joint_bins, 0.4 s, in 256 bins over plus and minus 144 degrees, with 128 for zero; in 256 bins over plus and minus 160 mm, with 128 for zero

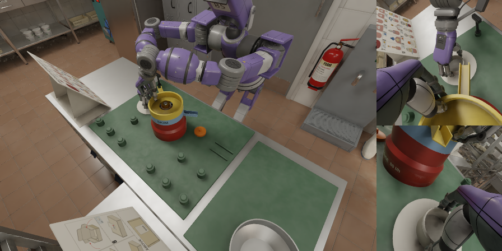R joints 115 75 -92 118 78 -47 11, 489 -238 903, 1 1 -100, 82 57 1, 69, tips 15 4 124, 23 88 125, 6 88 125, -10 40 66. L joints 129 0 -82 59 101 -82 -24, 540 -115 1034, -1 29 -96, -10 95 29, 3, tips 15 -36 125, 24 -53 126, 7 -54 125, -10 -43 56. Torso joints 377. Base. Camera 892 434 1585, -46 -44 -77, -66 75 -4

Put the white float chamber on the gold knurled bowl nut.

128 128 128 128 128 128 128 141 129 140 127 127 124 128 128 125 127 128 128 126 128 128 128 128 128 128 128 48 128 136 128 128 119 128 128 119 128 128 130 131 128 128 128 128
